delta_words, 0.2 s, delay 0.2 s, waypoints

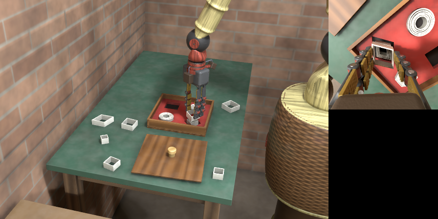R 129 725 1271, 0 100 0, -64 0 77, 43. Base. Camera 1601, 1 50 87, 100 -2 0

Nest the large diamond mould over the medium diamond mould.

R left 2 down 14 cw 1 close 8 B500500500
